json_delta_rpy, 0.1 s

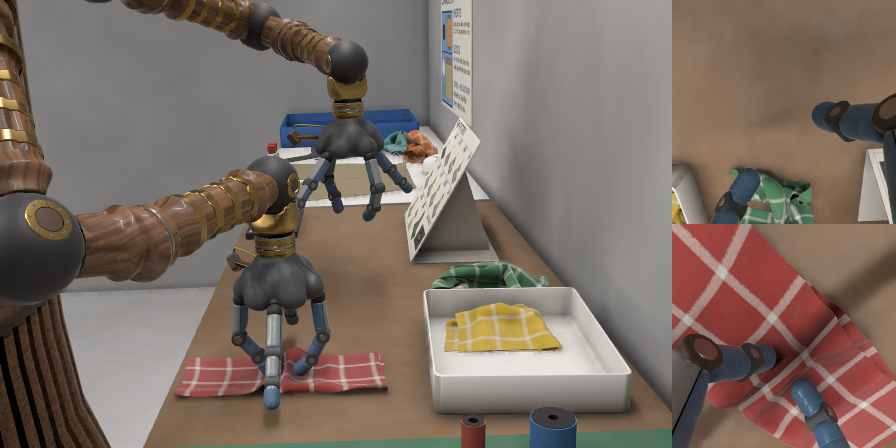R 439 -149 19, 1 0 -100, 100 1 1, 27, tips 0 -23 178, 146 0 157, 0 23 178, -146 0 158. L 539 247 164, 1 -1 -100, -65 76 -1, 70, tips 0 45 179, 146 0 158, 0 -45 179, -146 0 157. Base. Camera 589 -1220 522, -6 97 -26, 100 5 -4

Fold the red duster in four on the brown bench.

{"right": {"grip": 0.10, "middle": {"middle_x": 0.0, "middle_y": -2.3, "middle_z": 0.8}}}
